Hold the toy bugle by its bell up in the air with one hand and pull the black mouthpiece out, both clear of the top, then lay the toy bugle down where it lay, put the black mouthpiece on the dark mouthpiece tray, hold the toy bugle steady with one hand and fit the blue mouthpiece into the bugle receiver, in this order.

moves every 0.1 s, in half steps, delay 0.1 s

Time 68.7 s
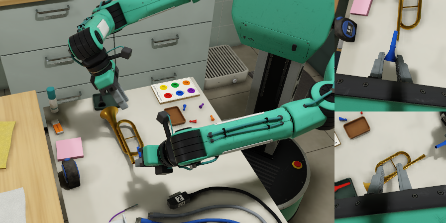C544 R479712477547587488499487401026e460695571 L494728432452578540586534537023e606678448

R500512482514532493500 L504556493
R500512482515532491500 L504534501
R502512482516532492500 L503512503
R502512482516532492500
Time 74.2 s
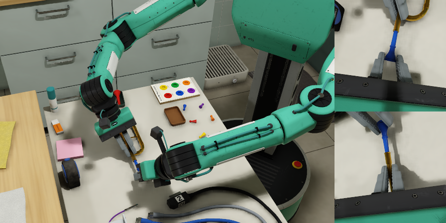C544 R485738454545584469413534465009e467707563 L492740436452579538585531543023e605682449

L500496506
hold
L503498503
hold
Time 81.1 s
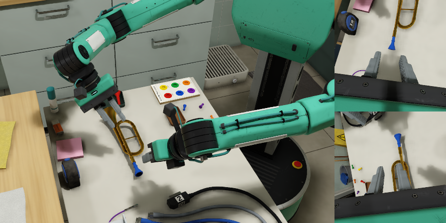C544 R476710457554580476417546468026e463694558 L500716431452579538585531543037e615669441

hold
hold
hold
hold
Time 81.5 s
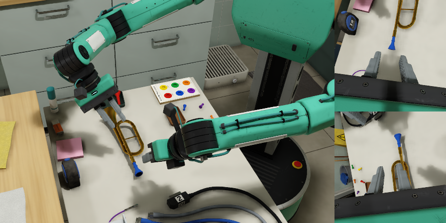C544 R476710457554580476417546468026e463694558 L500716431452579538585531543037e615669441

hold
hold
hold
hold
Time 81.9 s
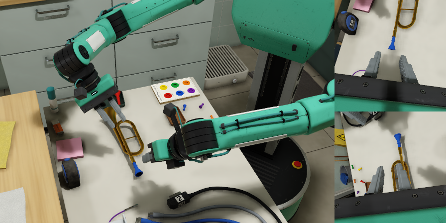C544 R476710457554580476417546468026e463694558 L500716431452579538585531543037e615669441

done
